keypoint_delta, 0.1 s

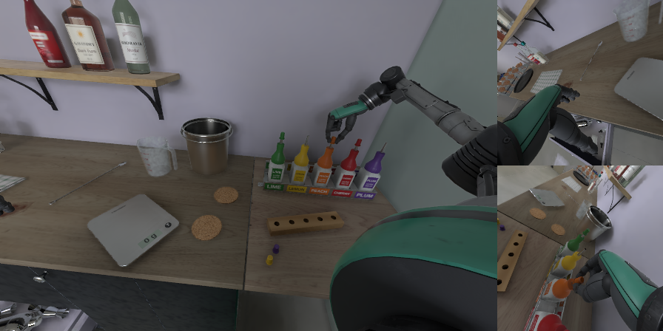R 311 244 558, -2 100 -2, -97 -1 24, 0, tips 14 37 124, 16 59 125, 7 45 63, -10 43 56, -22 42 51. L -473 320 217, 0 100 0, 58 0 -81, 96, tips 15 12 123, 21 -106 124, 4 -106 125, -13 -107 122, -28 -104 102. Base. Head -36 29. Camera 474, 4 55 83, 100 -6 0

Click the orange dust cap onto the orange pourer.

R505524506498499495507500493t505528488i506472487m500500500r500500500l500500500 L502500505499500499499501499 B500500500
